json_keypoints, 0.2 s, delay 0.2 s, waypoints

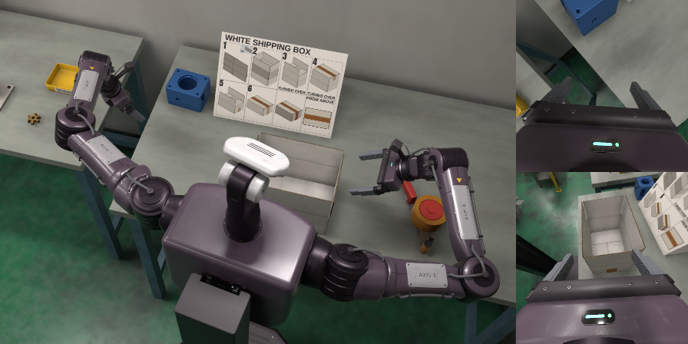R 458 -187 286, -5 81 -58, 100 6 0, 110. L 533 576 141, 32 -25 -91, -61 -79 0, 109. Base. Camera -475 -212 1639, 52 18 -84, 36 -93 3
{"right": {"points": [464.8, -283.7, 356.7, 393.6, -190.8, 286.6, 523.3, -182.4, 286.3]}, "left": {"points": [494.4, 605.9, 250.5, 493.6, 524.9, 140.8, 572.6, 627.5, 140.9]}, "base": [0.0, 0.0, 0.000]}

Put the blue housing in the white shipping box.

{"right": {"points": [464.4, -282.6, 357.0, 393.5, -189.8, 286.4, 523.2, -181.5, 286.6]}, "left": {"points": [495.3, 605.8, 250.0, 494.4, 524.6, 140.5, 573.4, 627.2, 140.3]}, "base": [-58.3, 129.0, -0.210]}
